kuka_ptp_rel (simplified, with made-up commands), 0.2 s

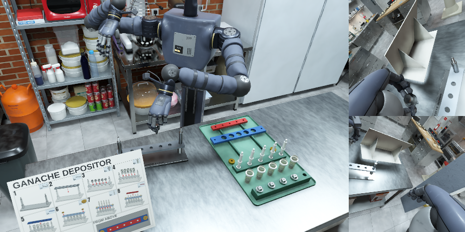R joints 87 73 -44 137 -92 103 -120, 379 -270 402, 0 0 -100, 100 0 0, 96, tips 15 -12 123, 21 106 124, 4 106 125, -13 107 122, -28 104 102. L joints 73 27 -67 92 44 -87 58, 631 90 235, -1 0 -100, -100 -1 1, 22, tips 16 -27 124, 23 -65 125, 6 -64 125, -10 -43 56, -22 -42 51. Torso joints 830. Base. Camera 1364 475 914, -74 -31 -60, -40 92 2

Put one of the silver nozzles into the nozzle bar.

R: PTP_REL {A1 -0.02, A2 0.06, A3 0.01, A4 0.00, A5 0.01, A6 -0.04, A7 -0.04}
L: PTP_REL {A1 1.29, A2 -7.39, A3 -0.81, A4 -7.60, A5 -0.58, A6 1.82, A7 -2.63}
L: GRIP(7.5)
